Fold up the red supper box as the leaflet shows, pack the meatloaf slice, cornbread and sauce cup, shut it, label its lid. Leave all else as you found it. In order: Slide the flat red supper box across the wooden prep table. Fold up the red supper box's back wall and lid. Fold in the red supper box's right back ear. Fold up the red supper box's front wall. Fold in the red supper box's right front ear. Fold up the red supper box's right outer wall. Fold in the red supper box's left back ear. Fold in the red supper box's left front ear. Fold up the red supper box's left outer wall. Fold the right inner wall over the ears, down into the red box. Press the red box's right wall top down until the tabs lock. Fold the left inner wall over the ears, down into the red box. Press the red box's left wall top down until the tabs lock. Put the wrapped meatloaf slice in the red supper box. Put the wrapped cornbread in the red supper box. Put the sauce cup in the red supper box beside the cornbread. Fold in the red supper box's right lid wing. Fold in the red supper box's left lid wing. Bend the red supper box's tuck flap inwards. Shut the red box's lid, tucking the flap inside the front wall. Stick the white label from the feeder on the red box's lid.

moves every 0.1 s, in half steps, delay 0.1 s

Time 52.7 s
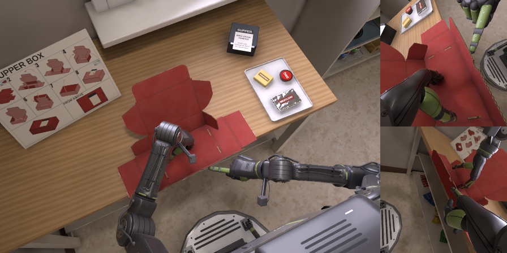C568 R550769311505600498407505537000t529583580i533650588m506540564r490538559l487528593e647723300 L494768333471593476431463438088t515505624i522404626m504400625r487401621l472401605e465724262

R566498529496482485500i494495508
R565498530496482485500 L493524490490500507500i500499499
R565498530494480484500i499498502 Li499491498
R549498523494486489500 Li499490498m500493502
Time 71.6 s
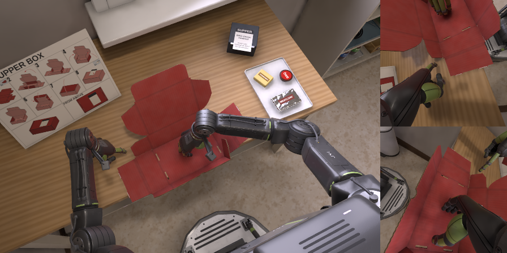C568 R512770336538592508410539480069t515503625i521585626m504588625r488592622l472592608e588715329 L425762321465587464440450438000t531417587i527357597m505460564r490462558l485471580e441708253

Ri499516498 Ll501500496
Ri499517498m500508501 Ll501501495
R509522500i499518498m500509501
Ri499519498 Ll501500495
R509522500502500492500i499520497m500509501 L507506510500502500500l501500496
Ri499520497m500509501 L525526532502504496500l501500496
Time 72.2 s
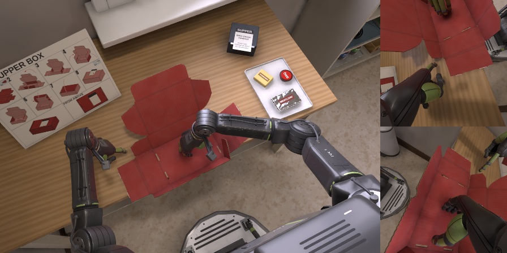C568 R512770336539592509410539480070t515503625i521586626m504590625r488592622l472592608e588715329 L426762322465587465439450438000t531417587i527357597m505460564r490462558l484472575e442709254

Ri499521496 L541538541504504497500l500500496
Ri499521496m500509501 L538526522l500500496
Ri499522496 L529506494500500500500l500499496
Ri499523496 L522484466497496501500i501500500l501499497
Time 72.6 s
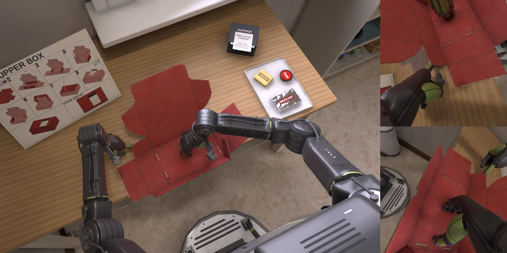C568 R512770336539592509411540479071t515503625i521587626m504590625r488592622l472592608e588714329 L434767326465588466438452439000t531417587i526357597m505460564r490462558l483472570e446711257

Ri499523495m500509501 L525472452496492503500i502500501l501499497
Ri499524495 L535472452499490502500i502502502l500499497
L546476458500488500500i502502502l500499497
Ri499524495 L555480466498484499500l500499497
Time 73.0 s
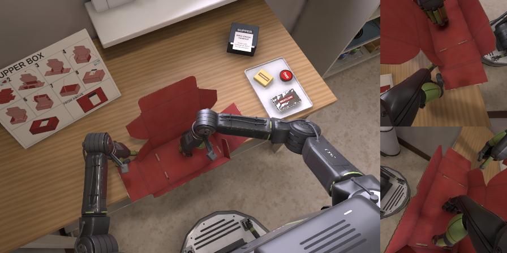C568 R512770336539592509411540479072t515503625i521588626m504591625r488592622l472592608e588714329 L441761316467587463443450434000t531417587i527359599m505460564r490462558l482471567e442714246

Rm499509501 L561484478498480499500i502498498l500498497
Ri499525494 L566490487498476499500i501497496l500498497
L566496495500474500500i500496495l500498497
Ri499526494 L565500506501474498500i499495494l500498497
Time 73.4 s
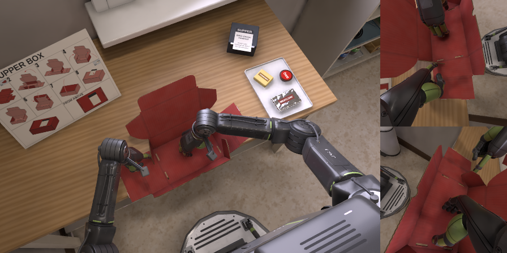C568 R512770336539592509411540479072t515503625i521589625m504591625r488592622l472592608e588714329 L456758312474587457456450425000t531417587i527357597m505460564r490462558l481469563e444718244

L559504516501476498500i498497497l500498497
Ri499525494 L545510521501480498500i499499499l500498497
L534512522503484499500i500503503l500498497
Ri499525494 L528514524504486497500i502505505l500498497
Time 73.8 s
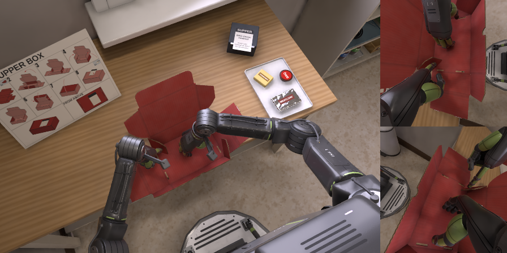C568 R513770336539592509411540479073t515503625i521590625m504591625r488592622l472592608e588714329 L466760315482587455468451419000t531417587i525355595m505460564r490462558l480467560e449722247

L525512523504488497500i503505505l500498497
L513508515i504503503l500498497
Ri500526494 Ll500498498
Li501499500l500498498
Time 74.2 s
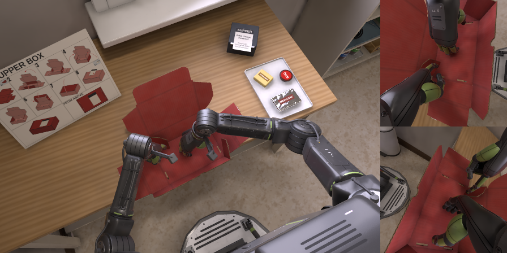C568 R513770336538592509410539479073t515503625i521590625m504591625r488592622l472592608e588714329 L470761319485588455472453416000t531417587i529361601m505460564r490462559l480464556e452723250

Li498498498l500498498
Li496496496
Ri500525493 L492500494500502500500i494492490
Rm500507501 L473496477503510499500i494492490
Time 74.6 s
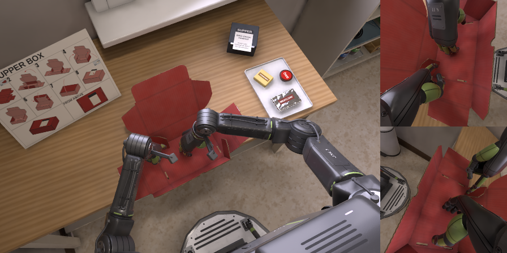C568 R513769336538592509410539479074t515503625i521591626m504592626r488592622l472592608e588714329 L469761317484588456471453417000t531417587i524355595m505460564r490462559l479462554e451723249

L455496464505518498500i496493490
Ri500525493m499506501 L453498467506516496500i500497496
L459502479504512497500i505502503
Rm499507500 L460504486504508497500i506506508
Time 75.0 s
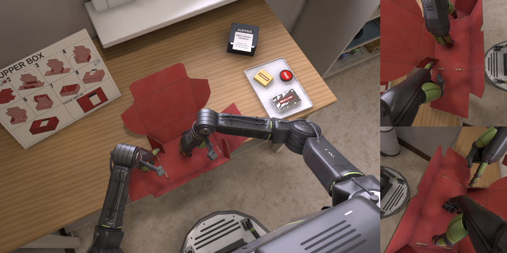C568 R512769336538592509410539479073t515503625i521591625m504591626r488592622l472592608e588714330 L459760311481590462461457419000t531417587i525352591m505460564r490462559l479462554e445721240

L463506489504506497500i504505507
Rm499506500 L463506489501506498500
L464508483503508499500i499501501
Ri500524494 L461512455504512497500
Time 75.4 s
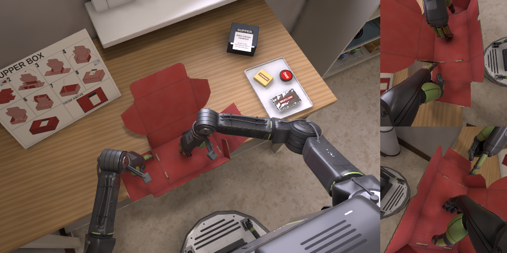C568 R513769336538592509410539479074t515503625i521591625m504591625r488592622l472592608e588714329 L452761309480591464457459420000t531417587i527356597m505460564r490462559l479462554e442719235

L465514429506512496500
L477514417506506496500
L493514415504500495500
Ri501524494 L500514414504498497500
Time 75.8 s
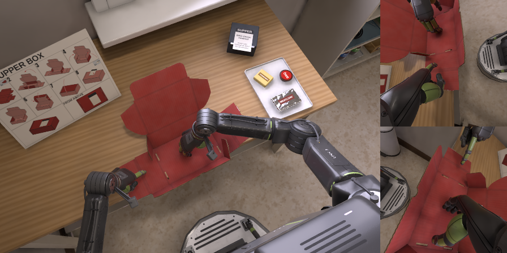C568 R512769336538592509410539479074t515503625i521591625m504591625r488592622l472592608e588714329 L448765289481594470451465420000t531417587i526357597m505460564r490462559l479462554e438715214

L502512424504496497500
L502506459
Rm499505500
hold
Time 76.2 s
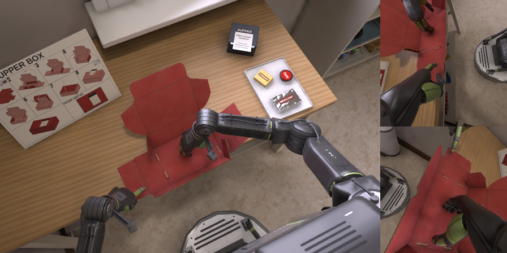C568 R512769336538592509410539480074t515503625i521591625m504592625r488592622l472592608e588714329 L448765281483594471452466419000t531417587i526357597m505460564r490462559l479462554e436710203

L499504502
L504504486
L519508449
L540516428
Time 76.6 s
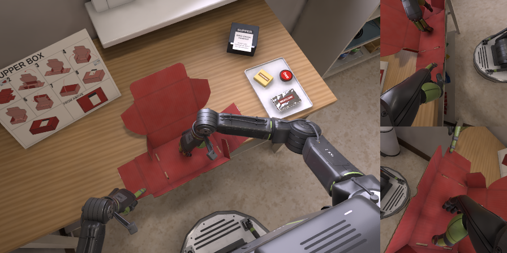C568 R512770337538592509410539479074t515503625i521591625m504592625r488592622l472592608e588714329 L451767274483594471452466419000t531417587i526357597m505460564r490462559l479462554e436708198

Rm499504500 L566530458500504500500
L567534503498510499500
Ri501523494 L527514532497514501500
L483490545496516503500
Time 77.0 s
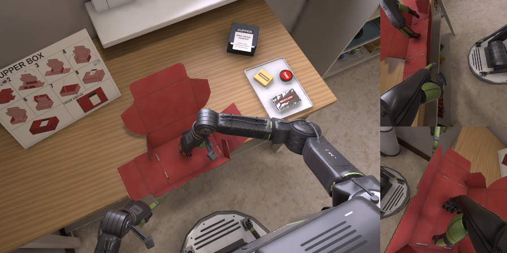C568 R512769336538592509410539480074t515503625i521591625m504592625r488592622l472592608e588714329 L461771274480594471448465422000t531417587i526357597m505460564r490462559l479462554e439711198

L465478552495516502500
Rm499503501 L462474557496518503500
L470474565499520502500
Rm500503501 L482478571500522500500i500499499
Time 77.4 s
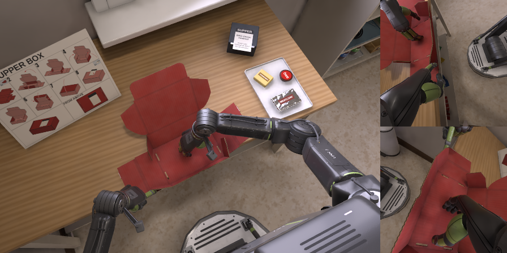C568 R512770336538592509410539480073t515503625i521591625m504591625r488592622l472592608e588714329 L453765286475593472438462431000t531417587i527357597m505460564r490462559l479462554e437714211

L498482574500522500500i500499499
Ri501523495 L512488574500524500500i499499500
L523494570500530500500
L531498565500534500500i498499499
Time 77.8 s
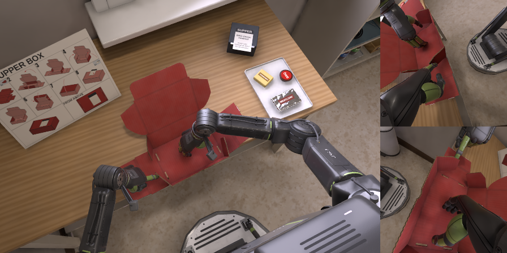C568 R512770337538592509410539480073t515503625i521590625m504591625r488592622l472592608e588714329 L455762302470593478425462445000t531417587i527357598m505460564r490462559l479462554e440717229

Ri500522496 L540502552500534500500i498498497
L545506536501530498500i498496494
L546510519501520498500
Rm500503500 L540510510500512500500i501497495
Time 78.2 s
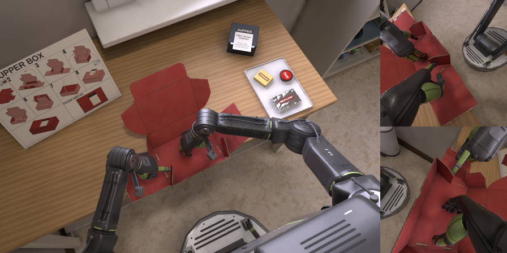C568 R512769337538592509410539479073t515503625i521590626m504591626r488592622l472592608e588714329 L464763310466593485415462463000t531417587i525355595m505460564r490462559l479462554e444719240

Ri500523494m500502500 L522506504i504499498
Li506502502
Li506504505
Li504504505
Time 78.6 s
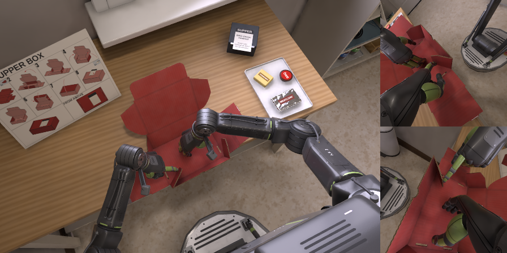C568 R512770337538592509410539479073t515503625i521590626m504591625r488592622l472592608e588714329 L467764311465593485414462465000t531417587i529356595m505460564r490462559l479462554e445720241

Li501504505
Ri499523494 L492500498500498500500i496504505
Rm500501500 L469494496498494504500i493504505
L451488492497492505500i491501502
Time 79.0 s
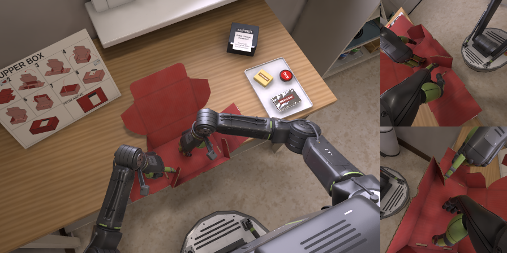C568 R512770336538592509410539479073t515503625i521590625m504591625r488592622l472592608e588714329 L465763310465592484416461463000t531417587i527361602m505460564r490462559l479462554e444719240

L453490487497492505500i493497497
Ri499523495 L466496484498492504500i500495495
Ri499524495 L472500480499492502500i504496495
Rm500501501 L474500479499494502500i505498497
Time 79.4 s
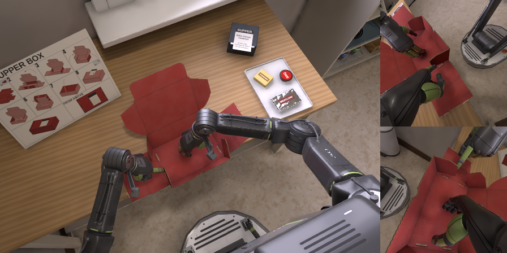C568 R512770336538592509410539479073t515503625i521590625m504591625r488592622l472592608e588714329 L456761307463591481419459458000t531417587i523357598m505460564r490462559l479462554e441717236

L475502477499494502500i504497496
L478502481499494502500
L487502490
hold
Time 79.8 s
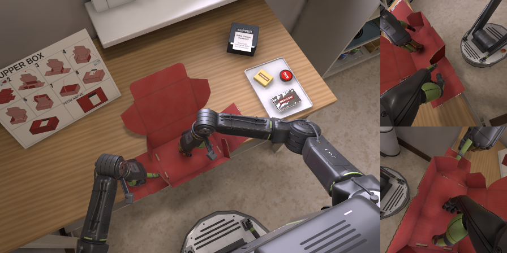C568 R512770336538592509410539479073t515503625i521590626m504591625r488592622l472592608e588714329 L452761303463591479421458456000t531417587i527355596m505460564r490462559l479462554e439716232

Ri500525494
hold
Rm501500500
Ri500525493
L497502501
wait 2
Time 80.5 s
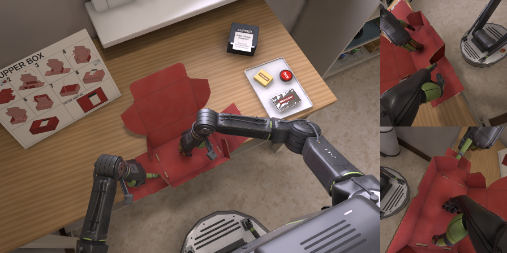C568 R512770336538592509410539479073t515503625i521590625m504591625r488592622l472592608e588714329 L451762303463590479421457456000t531417587i527355595m505460564r490462559l479462554e439715232

L499502502
hold
Rm500500501
L499502488502490496500
Ri500525494m499500501 L496504471505476494500
L494508460508468493500
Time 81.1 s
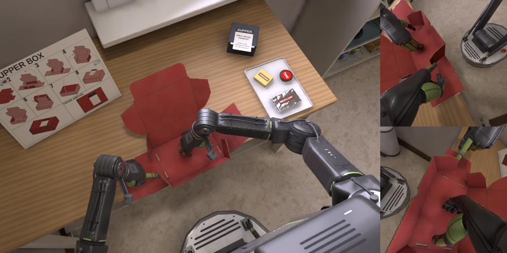C568 R512770336538592509410539479073t515503625i521590625m505591625r488592622l472592608e588714329 L451762301466591478423459451000t531417587i527355595m505460564r490462559l479462554e438715227

L495508458508466493500
L495508458508466493500
L495508458507468494500
Ri500525494 L495508458507468494500e501488432
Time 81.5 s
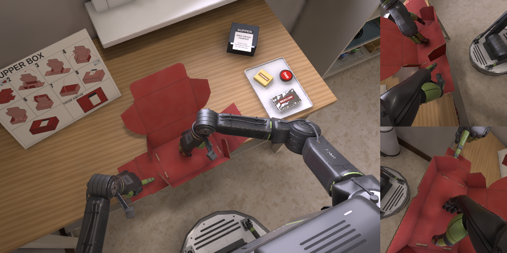C568 R512770336538592509410539479073t515503625i521590625m504591625r488592622l472592608e588714329 L451763291476594477436467430000t531417587i527355595m505460564r490462559l479462554e436713212

L494506460508466493500
L493508457508468493500
L496510456505470494500
L502518444502476496500
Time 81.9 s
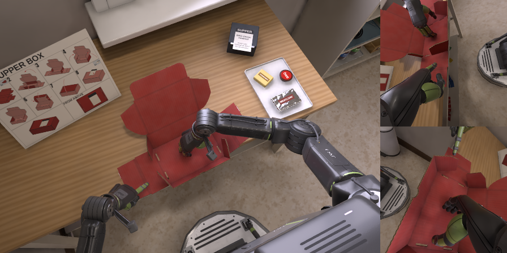C568 R512770336538592509410539479073t515503625i521590625m504591625r488592622l472592608e588714329 L450765282487597478454474415000t531417587i527355595m505460564r490462559l479462554e437708197

Ri500524495 L510532425500486500500
L512554433500492500500
Rm500501500 L505574460501494498500e522510466
Ri501524494 L498570495503494499500
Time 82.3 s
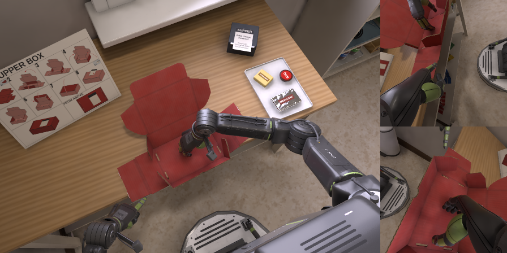C568 R512769336538592509410539479073t515503625i520590626m504591626r488592622l472592608e588714329 L452773268491597477464476410000t531417587i527355595m505460564r490462559l479462554e439703186

L494554523503496499500
L491532544503498499500
L492512556
L492492545500502500500
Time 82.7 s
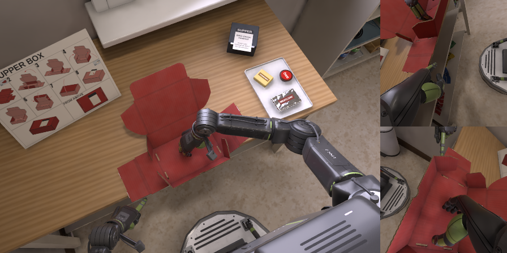C568 R512770336538592509410539479073t515503625i521590625m504591625r488592622l472592608e588714329 L450783275492597479466478409000t531417587i528355596m505460564r490462559l479462554e442713192

L492472523502504501500i499497496
L494462508503504499500i498496494
L494460504503504499500i496496494
Ri502523494m500499500 L483454512506510496500i495496494
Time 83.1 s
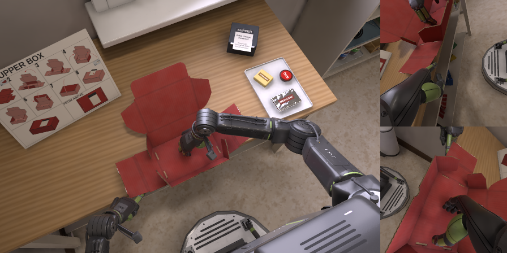C568 R512769337538592509410539480074t515503625i520591625m504591625r488592622l472592608e588714329 L449778278492598480463479410000t531417587i528354594m505460564r490462559l479462554e440711193

L470446526515518492500i496496494
Ri503522495 L468438536518524491500
L479436541515526492500i501496494
L493440548511526490500i505497494
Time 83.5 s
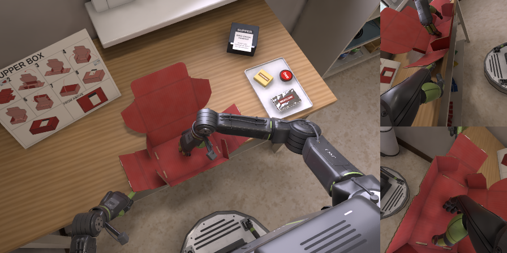C568 R512769337538592509410539480074t515503625i520592625m504591625r488592622l472592608e588714329 L444766284494599491448489415000t531417587i523353592m505460564r490462559l479462554e436706196

L506444554509526491500i508497494
Ri503521495 L520452560508524493500i510498495
L532464564507520494500i508497494
L540478556504516495500i504497494
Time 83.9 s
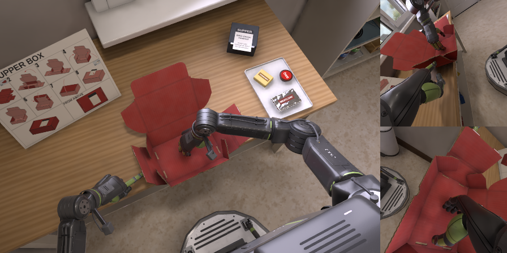C568 R512769337538592509410539480074t515503625i521592625m504591625r488592622l472592608e588714329 L448753298499600499432499427000t531417587i533352591m505460564r490462559l479462554e435710209

Ri503520496 L547488546501510498500i496496494
L548494540500506500500i489497495
L548494538500506500500
L534496527500504500500i489499497
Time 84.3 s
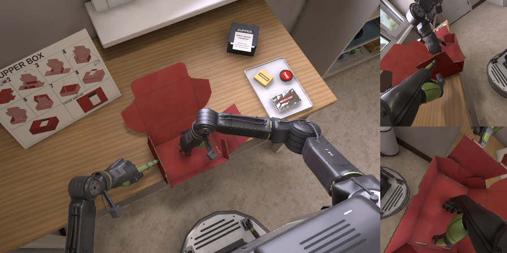C568 R512769337538592509410539480073t515503625i521592626m504591625r488592622l472592608e588714329 L457751306500600500427500431000t531417587i527350589m505460564r490462559l479462554e437715220

Ri503520495 Li493499497
L485504489i499498497
L461510471500496500500i508498496
Ri502519495 L445512461500494500500i511498497
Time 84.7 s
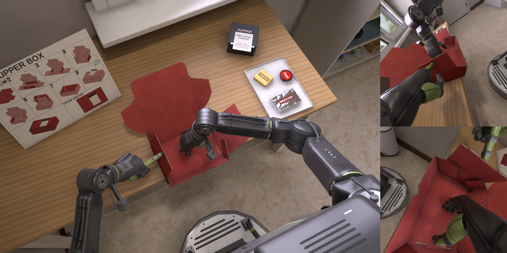C568 R512769337538592509410539480073t515503625i521592625m504591625r488592622l472592608e588714329 L457751307500600500427500432000t531417587i520351589m505460564r490462559l479462554e437714218

L442512458500494500500i511500499
Ri502519496 L447516458500492500500i511501499
L452522456500490500500i508501500
L455526455499490502500i503499498
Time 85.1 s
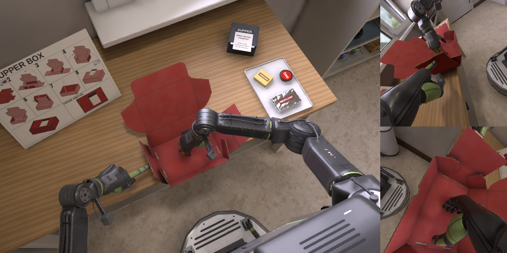C568 R512770337538592509410539480073t515503625i521592625m504590625r488592622l472592608e588714329 L445754297500600500431500428000t531417587i534353591m505460564r490462559l479462554e435710207

L455528455499492502500i495499499
Ri502518497 L469520468500494500500i492500500
L488510488i493501501
hold
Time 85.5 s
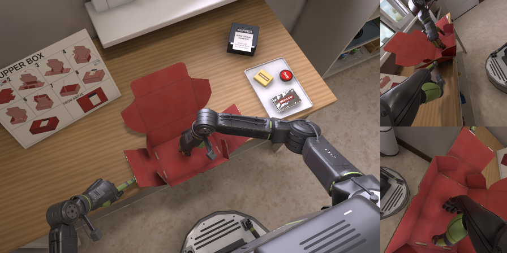C568 R512770337538592509410539480073t515503625i521591625m504590625r488592622l472592608e588714329 L438759289500600500435500424000t531417587i529355595m505460564r490462559l479462554e435707200

Ri503518496
L499500502
R509514495t500504500i501501500m500495500r500495500l500495501 L475498497505502494500
R509490495i500495500l500495501 L429496491516506485500
